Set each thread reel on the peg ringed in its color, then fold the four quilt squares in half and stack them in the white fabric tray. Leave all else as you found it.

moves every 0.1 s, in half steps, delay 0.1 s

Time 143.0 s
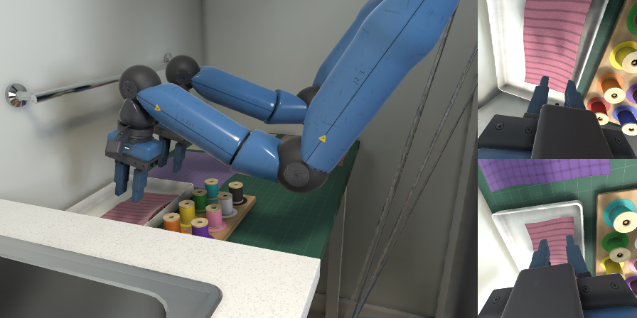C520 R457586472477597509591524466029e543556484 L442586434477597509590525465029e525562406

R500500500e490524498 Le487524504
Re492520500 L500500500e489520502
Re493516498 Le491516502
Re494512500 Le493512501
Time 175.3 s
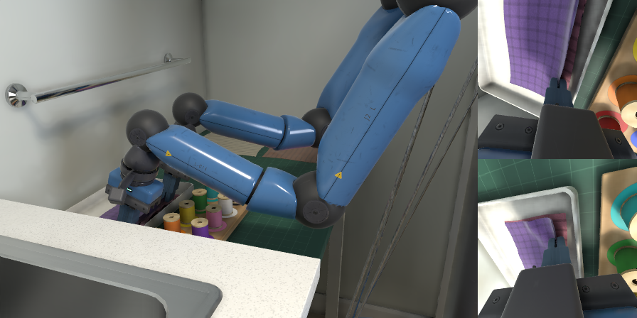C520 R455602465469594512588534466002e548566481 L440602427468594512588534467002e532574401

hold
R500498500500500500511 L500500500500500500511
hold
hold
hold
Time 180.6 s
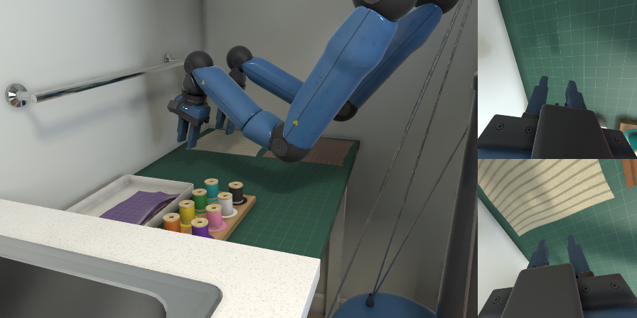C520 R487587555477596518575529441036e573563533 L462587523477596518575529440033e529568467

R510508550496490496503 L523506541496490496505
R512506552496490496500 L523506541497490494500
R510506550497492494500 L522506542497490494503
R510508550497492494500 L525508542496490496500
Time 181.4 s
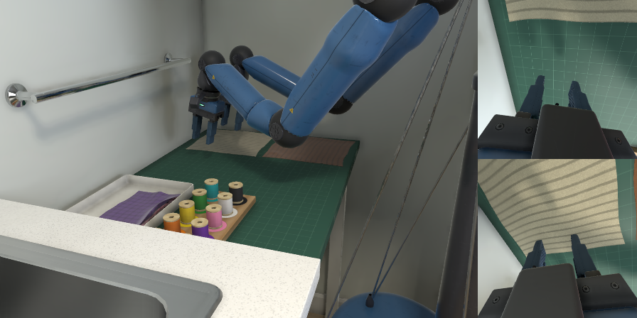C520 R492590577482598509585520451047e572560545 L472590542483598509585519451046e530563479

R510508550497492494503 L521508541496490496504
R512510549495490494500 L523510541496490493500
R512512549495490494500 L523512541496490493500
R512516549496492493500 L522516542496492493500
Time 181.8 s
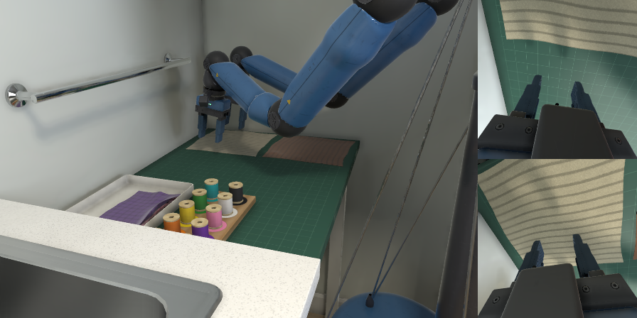C520 R494593588487599505589514457050e571557552 L477593551487599505589514457050e529558486

R513518547498494491500 L520518544498494491500
R513522545496494490500 L520522544499494490500
R513524542498494489500 L518524541498494489500
R512522537499494490500 L517522536496494490500
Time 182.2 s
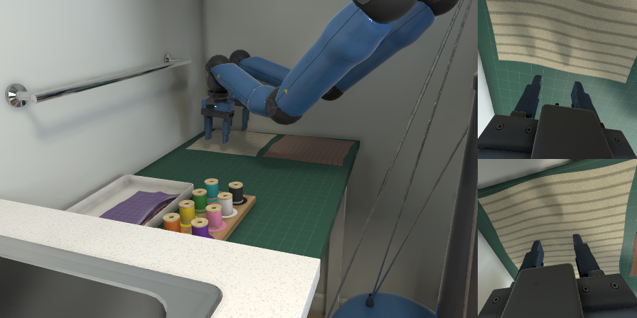C520 R497598598494600501592506461050e569552558 L481598560495600502592506461050e528551493

R510520532498496491500 L516518529498496491500
R507514523497498494500 L512514522499498493500
R506508516499498496500 L506510513499498496500
R504504507 L503504506
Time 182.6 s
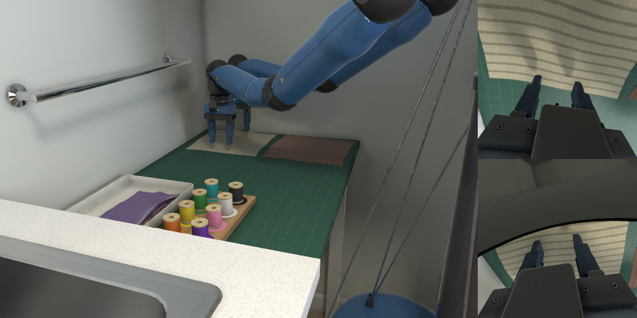C520 R499601604500600500593500464050e567547562 L484601565500600499593500464050e526545498

hold
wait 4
R499498499
hold
hold
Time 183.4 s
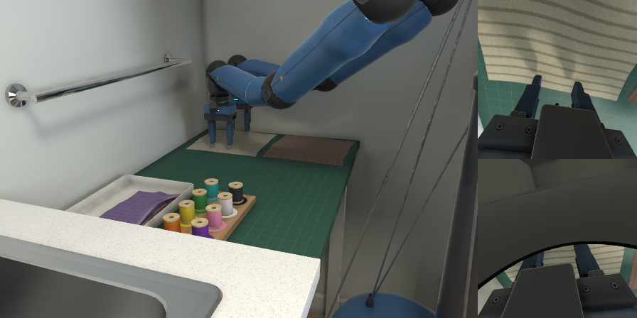C520 R499601604500600500593500464050e567547562 L484602566500600499593500464050e526545498

hold
R501508501 L503508503
R501518504 L504516504
R501522504 L504520504
R501518504 L503518506503500500500
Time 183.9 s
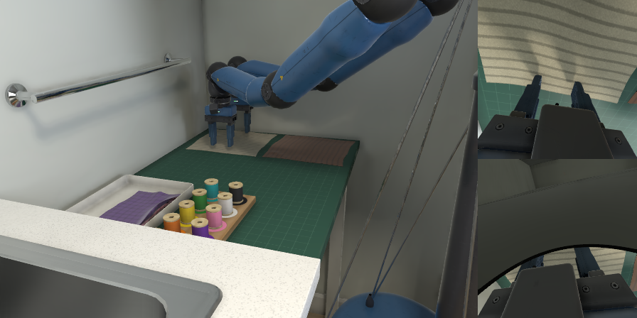C520 R499604605500600500593500464050e567547562 L484604566500600499593500464050e527545499

R501510504 L503510503
hold
L500500500
hold
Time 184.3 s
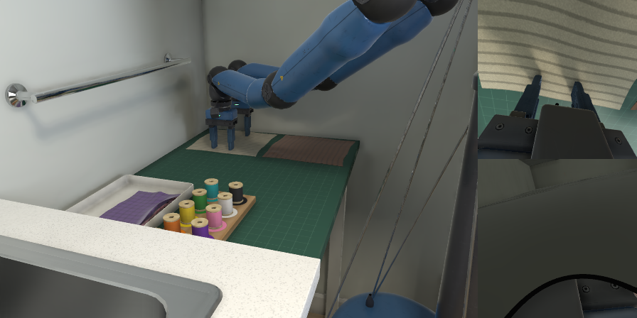C520 R499606605500600500593500464050e567547563 L485606567500600501593500464050e527545499

hold
hold
R500502500 L500500500
R501504499 L500502500
L501504499
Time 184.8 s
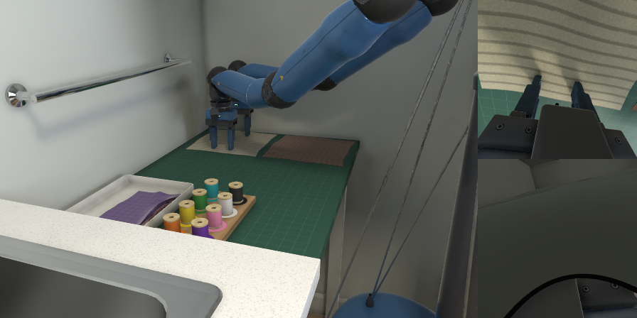C520 R499607605500600500593500464050e567547563 L485607567500600501593500464050e527545499

R499502499
R499502499 L500502500
R500502500 L500504500
R500504500
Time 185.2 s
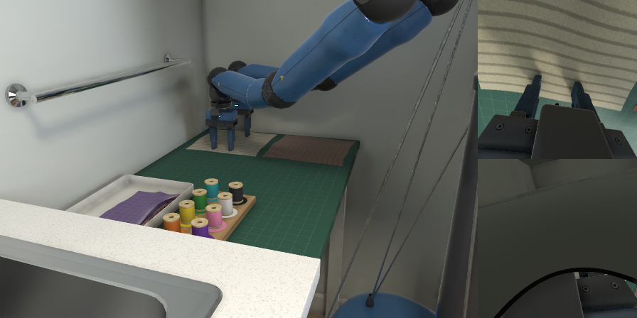C520 R499607605500600500593500464050e567547563 L485607567500600501593500464050e527545499

L500504500
R500506500
L500506500
hold
hold
R500506500500500500495 L500506500500500500495
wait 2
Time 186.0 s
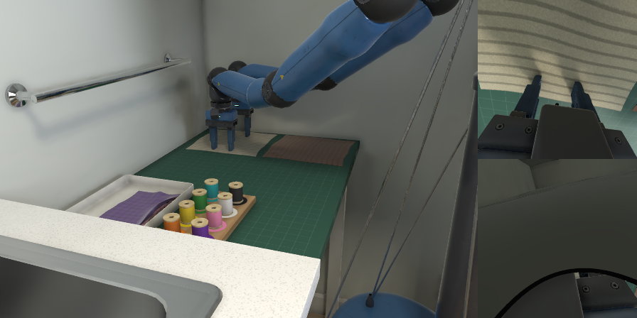C520 R499607605500600500593500464050e567547563 L485607567500600500593500464050e527545499

hold
hold
L500506500500500500497
R500508500
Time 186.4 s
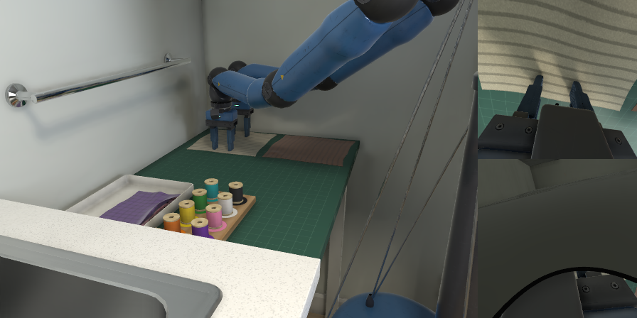C520 R499607605500600500593500464045e567547563 L485607567500600500593500464043e527545499

hold
R500506500500500500495 L499506501500500500497
hold
hold
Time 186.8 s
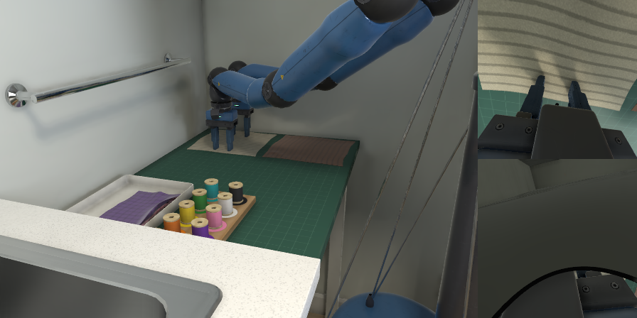C520 R499607605500600500593500464045e567547563 L485607567500600500593500464041e526544499

hold
R500508500
hold
R500508500500500500494 L500506500500500500495
hold
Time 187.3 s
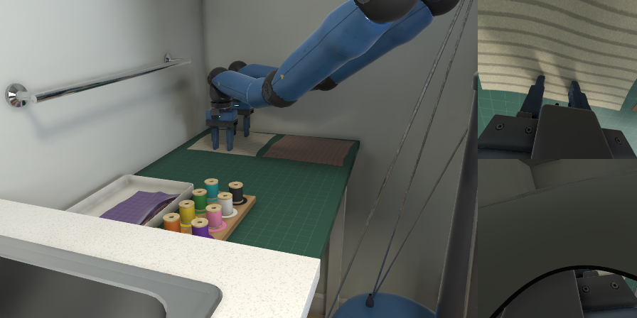C520 R499607605500600500593500464035e567547563 L485607567500600500593500464040e527544499

R499506501 L499506501500500500495
hold
hold
L500508500500500500497
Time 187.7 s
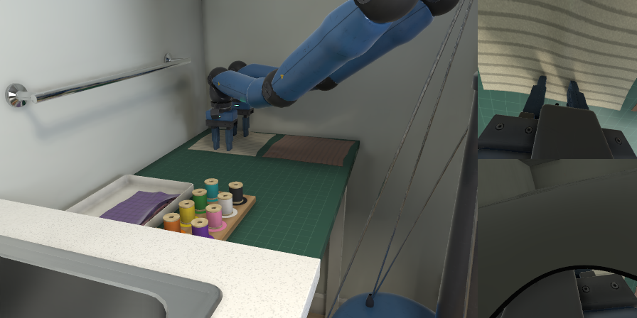C520 R499607605500600500593500464035e567547563 L485607567500600500593500464036e526544499

hold
R499508501
R499508501500500500495 L497506500500500500497
hold
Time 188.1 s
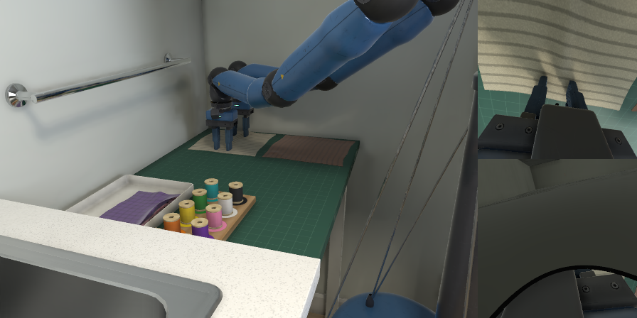C520 R499607605500600500593500464035e567547563 L485607567500600500593500464031e527544499

R499506501 L497508500
hold
R500506500500500500494 L499508501500498500494
R500508500
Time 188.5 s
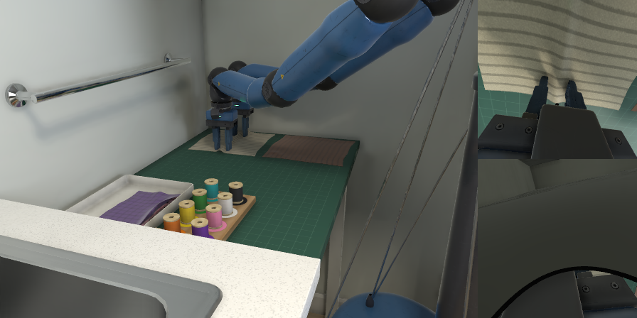C520 R499607605500600500593500464025e567547563 L485607567500600500593500464025e526544499

hold
hold
R499506501500500500495 L499508499500500500495
hold
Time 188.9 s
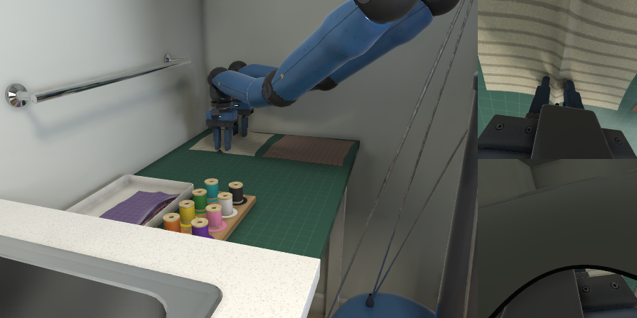C520 R499607605500600500593500464020e567547563 L485607567500600500593500464021e527544499

R499508501
hold
R499506501500500500494 L499508499500500500495
hold
L497508500500500500497
